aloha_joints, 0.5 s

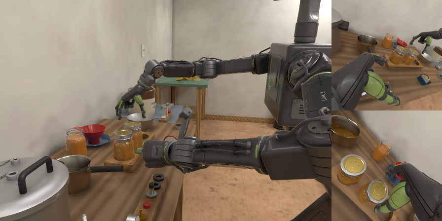R joints 79 23 -78 72 58 -65 37, 640 -82 172, -3 0 -100, 97 25 -3, 89, tips 15 -5 124, 24 99 125, 6 98 126, -10 41 66, -21 39 59. L joints 38 77 -63 112 133 -13 4, 446 205 157, 1 -86 -50, -100 -1 0, 96, tips 15 10 123, 23 -104 125, 6 -105 125, -10 -40 66, -21 -39 60. Torso joints 428. Base. Camera 284 928 500, 19 -94 -27, -98 -20 1
[0.664, 1.342, -1.106, 1.958, 2.314, -0.223, 0.068, 1.00, 0.015, 0.010, 0.123, 0.023, -0.104, 0.125, 0.006, -0.105, 0.125, -0.010, -0.040, 0.066, -0.021, -0.039, 0.060, 1.377, 0.405, -1.354, 1.260, 1.010, -1.131, 0.640, 0.92, 0.015, -0.005, 0.124, 0.024, 0.099, 0.125, 0.006, 0.098, 0.126, -0.010, 0.041, 0.066, -0.021, 0.039, 0.059, 0.428, 0.000, 0.000, 0.000]

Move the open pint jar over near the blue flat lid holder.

[0.664, 1.342, -1.107, 1.958, 2.314, -0.223, 0.069, 1.00, 0.015, 0.011, 0.124, 0.023, -0.104, 0.125, 0.006, -0.105, 0.125, -0.010, -0.040, 0.066, -0.022, -0.039, 0.059, 1.384, 0.405, -1.350, 1.262, 1.016, -1.141, 0.636, 0.92, 0.015, -0.005, 0.124, 0.024, 0.099, 0.125, 0.006, 0.099, 0.125, -0.010, 0.041, 0.065, -0.021, 0.039, 0.059, 0.428, 0.000, 0.000, 0.000]
